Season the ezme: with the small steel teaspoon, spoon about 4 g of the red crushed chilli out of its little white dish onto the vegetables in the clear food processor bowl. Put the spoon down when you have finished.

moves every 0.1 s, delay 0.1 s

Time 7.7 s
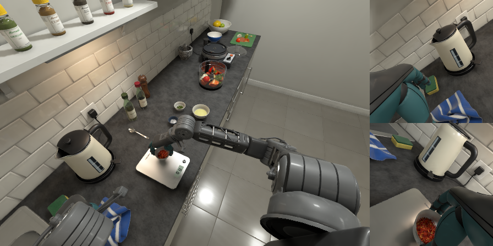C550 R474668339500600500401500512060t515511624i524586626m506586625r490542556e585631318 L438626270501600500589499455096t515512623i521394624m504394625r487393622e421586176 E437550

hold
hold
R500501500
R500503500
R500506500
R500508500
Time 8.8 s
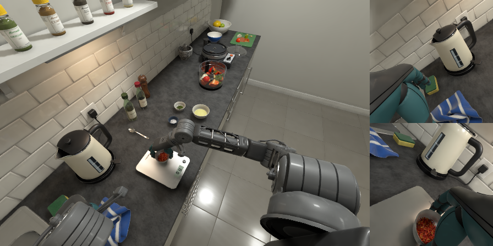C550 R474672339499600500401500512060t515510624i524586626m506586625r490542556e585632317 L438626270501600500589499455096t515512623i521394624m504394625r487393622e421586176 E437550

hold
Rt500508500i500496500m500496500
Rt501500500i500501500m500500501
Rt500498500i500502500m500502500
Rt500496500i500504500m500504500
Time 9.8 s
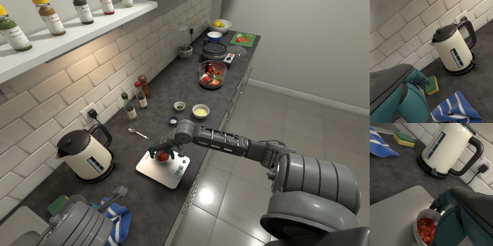C550 R474673339500600500401500512083t515498625i524596626m506596626r490541561e585632317 L438626270501600500589499455096t515512623i521394624m504394625r487393622e421586176 E437550

hold
Rr500500502
hold
R500499500
R500495500
R500489500
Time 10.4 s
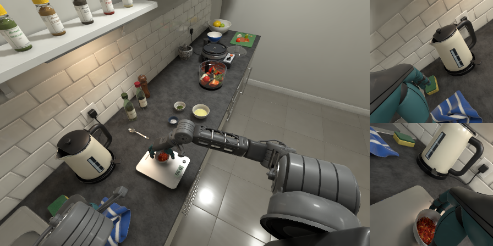C550 R474672339500600500401500512083t515498625i524596626m506596626r490540566e585632317 L438626270501600500589499455096t515512623i521394624m504394625r487393622e421586176 E437550

R500482501
R499477501500498500500
R498473501500495499500
R497472503500491500500e493492514
R495472505500488500500
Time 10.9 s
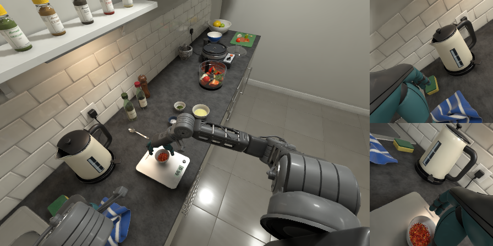C550 R474661339500600500400500507083t515498625i524596626m506596626r490540566e584629322 L438626270501600500589499455096t515512623i521394624m504394625r487393622e421586176 E437550

R494475505500486500500
R494477505500485500500
R495482504500487500500
R497488503500491500500
R498493502500495500500
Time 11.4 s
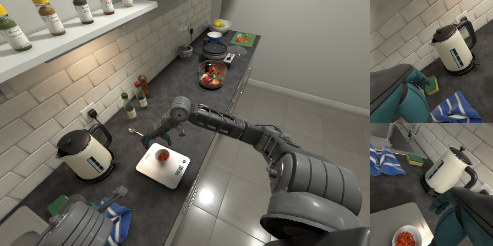C550 R471649342500600501401500483083t515498625i524596626m506596626r490540566e579623330 L438626270501600500589499455096t515512623i521394624m504394625r487393622e421586176 E437550

hold
hold
hold
B500498501
B500493505
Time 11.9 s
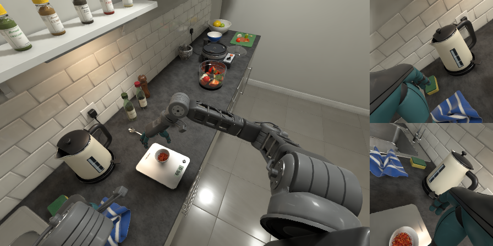C550 R471648342500600500402500480083t515498625i524596626m506596626r490540566e578623331 L438626270501600500589499455096t515512623i521394624m504394625r487393622e421586176 E437550

B500485510
B500477516
B500469521
B499461526
B498454531
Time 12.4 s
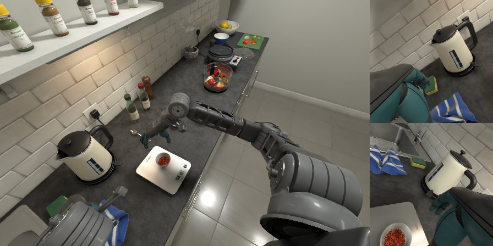C551 R469648345500600500402500478083t515498625i524596626m506596626r490540566e577622336 L438625272501600500590499457096t515512623i521394624m504394625r487393622e423585177 E437550

B496448535
B495442539
B493437542
B490434545
B488431546
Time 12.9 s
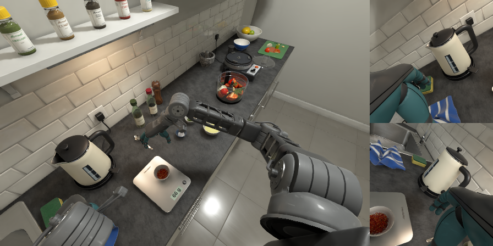C550 R471645344500600501403500477083t515498625i524596626m506596626r490540566e579620336 L442623271501600500591499458096t515512623i521394624m504394625r487393622e428583176 E437550

R500500499 B486430548
B482429548
B480430548
B478431548
B476434547
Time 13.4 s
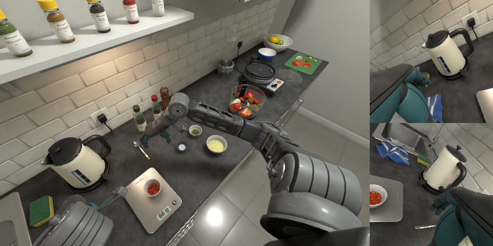C551 R470646344500600500402500479083t515498625i524596626m506596626r490540566e577621331 L439624271501600500590499456096t515512623i521394624m504394625r487393622e420584176 E437550

B475438545
B475443542
B475448538
B476454535
B478460531
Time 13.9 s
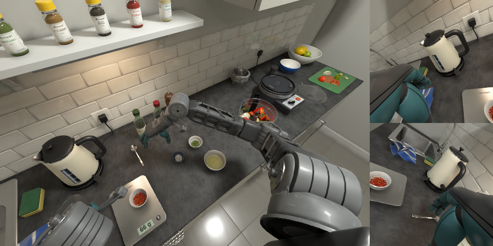C550 R474647345500600500402500478083t515498625i524596626m506596626r490540566e582622336 L444625272501600500590499457096t515512623i521394624m504394625r487393622e429585177 E437550

B480467526
B483474521
B488481516
B492488510
B496494505
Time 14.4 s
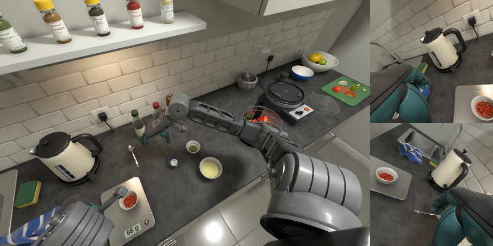C550 R473646347500600501402500479083t515498625i524596626m506596626r490540566e580621337 L442624275501600500590500456096t515512623i521394624m504394625r487393622e425584180 E437550

hold
hold
hold
hold
hold
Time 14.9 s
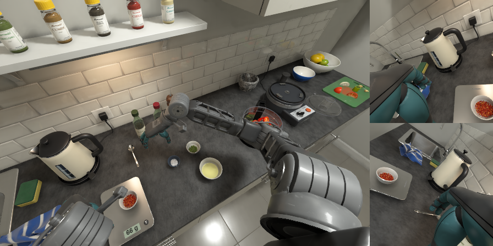C550 R473646347500600500402500480083t515498625i524596626m506596626r490540566e580621336 L441624275501600500590499455096t515512623i521394624m504394625r487393622e424584180 E437550

hold
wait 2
Li501500500r500505501
Lm501500500r500528499
Li502500500m502500500r501560477
Lr502558452
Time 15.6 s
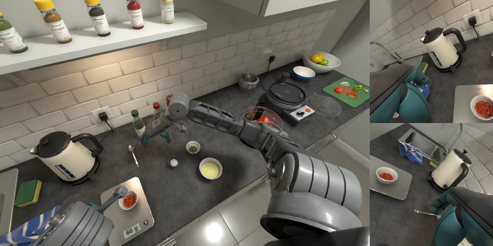C550 R473646347500600500402500480083t515498625i524596626m506596626r490540566e580621336 L441624275501600500590499455096t515512623i522394624m505394625r485428618e424584180 E437550

Lr505532448
Lr502507468
Lr500501491
Lr500500497
R499500500t500508500i500491500m500491500 L500500501500500499500t500491501i501513501m500509500
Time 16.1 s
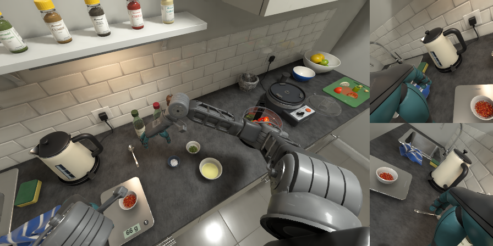C550 R473646347500600500402500480083t515498625i524596626m506596626r490540566e580621336 L441624275501600500590499455096t515512623i523394624m506394625r490460568e424584180 E437550

R497501500500499500500t500511500i500489500m500489500 L500501502501498497500t500488501i501515501m500512500
R494503500500498500500t500510500i500489500m500489500 L501502504501496494500t500487501i500513500m500512500
R491505501500497500500t500510500i500489500m500488500 L502503506502494490500t500488500i500511500m500512500
R487507501500496500500t500509500i500489500m500488500 L503504509503491486500t500487500i500512500m500512500
R482509501500495500500t500509500i500488500m500487500 L503505511504489482500t500488500i500512500m500512500
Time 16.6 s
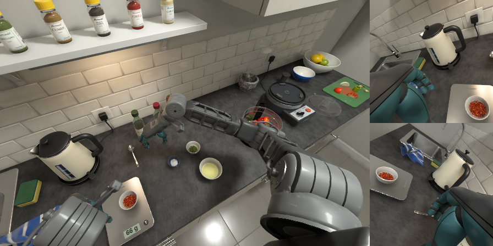C550 R469648347500600500403500476050t515513625i524578626m506578626r490540566e576622337 L442625277515599504592488463064t515493624i524417625m506413625r490460566e425587181 E437550

R479510501500494500500t500509500i500487500m500487500 L504506513504487479500t500488500i500512500m500512500
R478511501500494500500t500509500i500494500m500494500 L504507514504486477500t500490500i500512500m500512500
R478511501500493500500t500511500i500494500m500494500 L505508514505485477500t500491500i500505500m500512500
R478512501500493500500t500502499i500496499m500497499 L505508513505485477500t500492500i500504500m500505500
R478511501500494501500t500503500i500497500 L505508513505486477500t500497500m500504500
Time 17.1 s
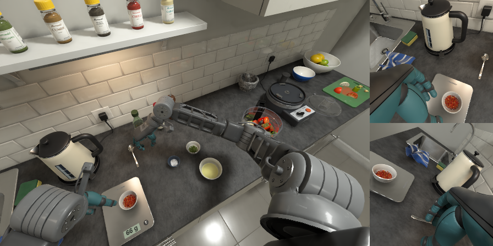C550 R458654347501600500406501465024t515526625i524565626m506565626r490540566e564624338 L446628285550585519587453484033t515478625i524430625m506430625r490460566e428597183 E437550

R478511501500494501500t500504499i500498499m500498499 L505509514505486477500t500497500e507518500
R479511502500494500500t500510498i499496499m500496499r500500498 L506509514505485477500t500496499i500503499m500504499
R479511502500494500500t500502500i500499500m500500501r500500501 L506509513505485477500t500498500i500501500m501501500
R480512501500494500500t500504499i500498500m500498500r500500499 L507511513505486477500
R483513501500495500500t500498501i500503501m500502501r500500501 L508514514505486477500i500499500
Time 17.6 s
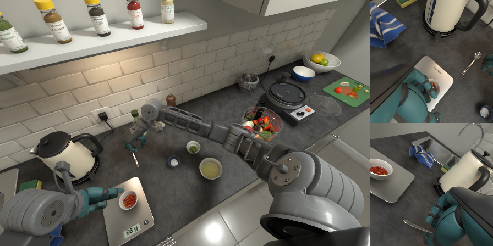C550 R447660348500600500411500454016t515531624i524562625m506563625r490540566e551625336 L450632293572556542562421499026t515474624i524433625m507433625r490460566e433608183 E437550

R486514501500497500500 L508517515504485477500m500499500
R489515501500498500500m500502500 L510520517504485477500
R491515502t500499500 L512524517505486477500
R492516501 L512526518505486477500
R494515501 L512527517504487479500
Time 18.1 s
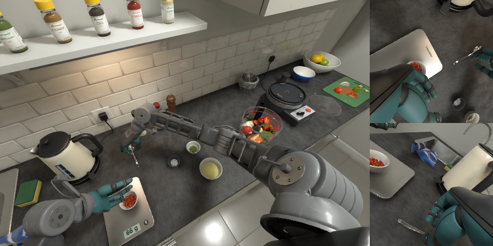C550 R441668349500600499413500451020t515530624i523564626m506564625r490540566e544626334 L456641303574520564523403503027t515474624i524432625m507432625r490460566e443622184 E437550

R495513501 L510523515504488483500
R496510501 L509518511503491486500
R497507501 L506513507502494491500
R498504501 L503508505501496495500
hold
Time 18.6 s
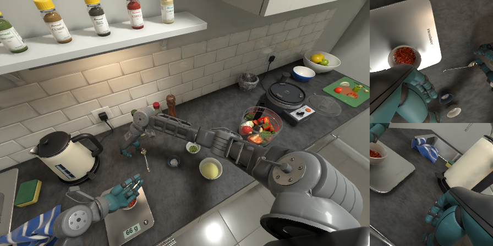C550 R439672349500600500413500451020t515530624i523564626m506564625r490540566e541627333 L459649309567501575501400500027t515474624i524432625m507432625r490460566e450630184 E437550

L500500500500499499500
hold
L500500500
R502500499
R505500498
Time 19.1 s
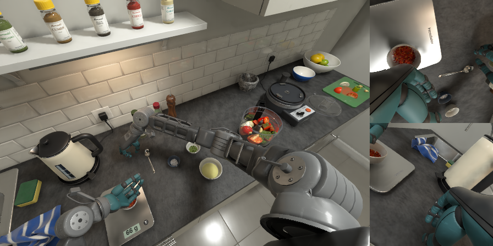C550 R439673349500600500413500451020t515530624i523564626m506564625r490540566e542627333 L459649309565500576500400500027t515474624i524432625m507432625r490460566e451630184 E437550

R511500496500501500500
R519499494500503500500
R525499493500504500500
R528500491500504500500
R528501491500503500500
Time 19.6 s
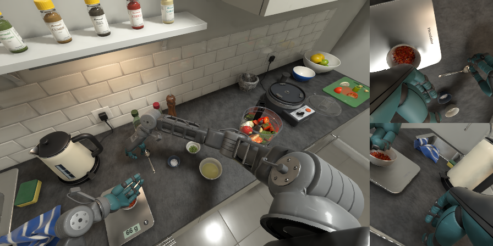C550 R449672346500600500410500456020t515530624i523564626m506564625r490540566e554629333 L459649309565500576500400500027t515474624i524432625m507432625r490460566e451630184 E437550

R524502492
R519502494500501500500
R512502496 L500500500
R507502498
hold
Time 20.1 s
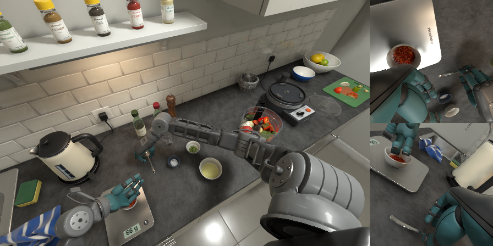C550 R458673343500600500409500458020t515530624i523564626m506564625r490540566e564628333 L459649309565500576500400500027t515474624i524432625m507432625r490460566e451630184 E437550

hold
R500500499
hold
hold
R501502500500499500500
R503504499
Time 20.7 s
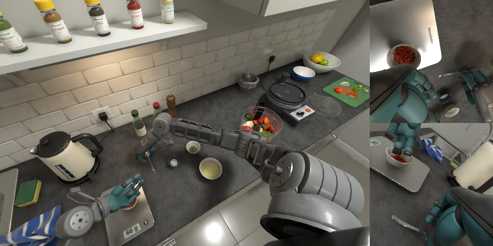C550 R458673343500600500410500457020t515530624i523564626m506564625r490540566e564629333 L459649309565500576500400500027t515474624i524432625m507432625r490460566e451630184 E437550

R504507498500499500500
R504508497500498500500
R502508498
R501507499
R501506500
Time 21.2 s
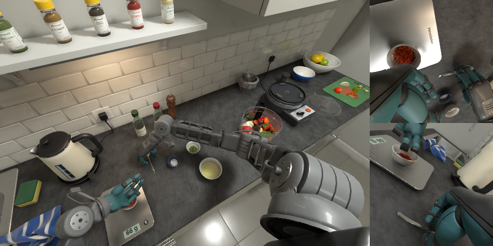C550 R459677342500600500411500455020t515530624i523564626m506564625r490540566e566629332 L459649309565500576500400500027t515474624i524432625m507432625r490460566e451630184 E437550

R501504500
R500502500
hold
hold
Rt500503500i500496500m500497500
Rt500504500i500495500m500495500
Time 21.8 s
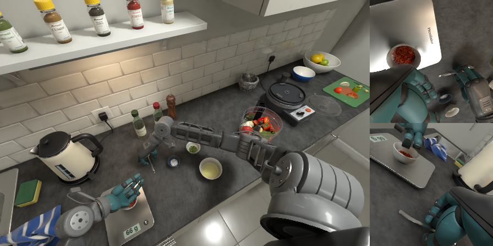C550 R459678342500600500411500455019t515530624i523564626m506564625r490540566e566629332 L459649309565500576500400500027t515474624i524432625m507432625r490460566e451630184 E437550

Rt500504500i500494500
Rt500504500i500494499m500495500
Rt500504500i500494499m500495500
Ri500494500m500495500
Rt500504500m500495500
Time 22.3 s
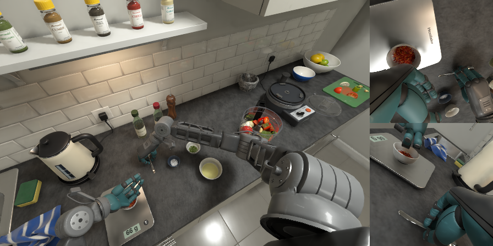C550 R460678342500600500411500455005t515535624i524555625m506555625r490540566e566629332 L459649309565500576500400500027t515474624i524432625m507432625r490460566e451630184 E437550

Rt500499500i500501500m500495500
Rt500504499i499499499m500499499
Rt500506498i499497499r500500497
hold
Rt500507498m500498499r500500497
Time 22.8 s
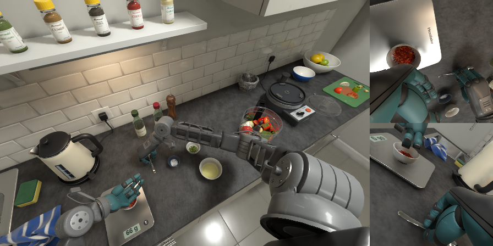C550 R460678342500600500411500455003t515536624i523554626m506555625r490540564e566629332 L459649309565500576500400500027t515474624i524432625m507432625r490460566e451630184 E437550

Rr500500497
Rm500496499
Rt501506499r500501498
hold
R500500500
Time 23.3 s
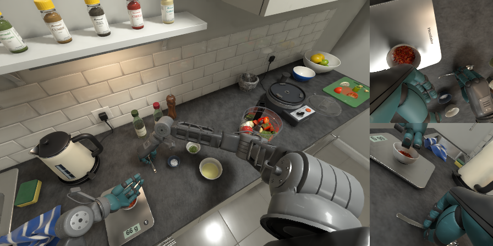C550 R460678342500600500411500455002t515536625i523554626m507554626r490541560e566629332 L459649309565500576500400500027t515474624i524432625m507432625r490460566e451630184 E437550

R500499500
R500497500
R500493500
R500489500t502506498r500500499
R500486500
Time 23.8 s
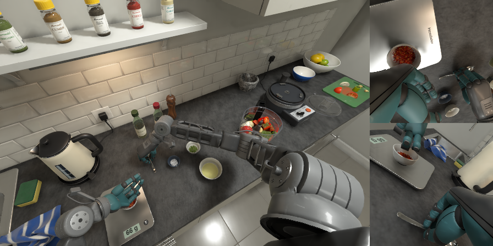C550 R460676342500600500411500455003t515536625i523554626m507554626r490541560e566629332 L459649309565500576500400500027t515474624i524432625m507432625r490460566e451630184 E437550

R500483499
R500480498
R501478496500499500500
R501477495500497500500
R501478492500496500500
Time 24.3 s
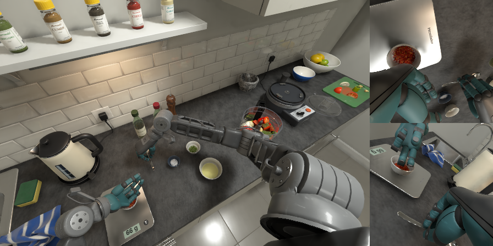C550 R460667341500600500411500454003t516536624i523554626m507554626r490541559e566627335 L459649309565500576500400500027t515474624i524432625m507432625r490460566e451630184 E437550

R501480488500494500500
R502483485500492500500
R502484483500491500500
R501484483499490500500
R501484483499490500500
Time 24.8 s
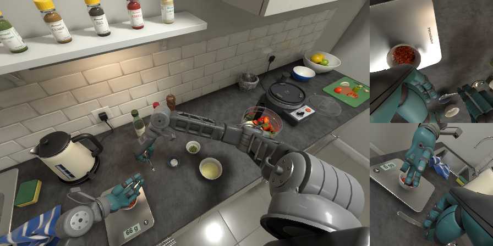C550 R461656333500600500419500441003t516536624i523554626m507554626r490541559e565624337 L459649309565500576500400500027t515474624i524432625m507432625r490460566e451630184 E437550

R501487484500491500500
R501489486500493500500
R501492490500495500500
R500494494499496500500
hold
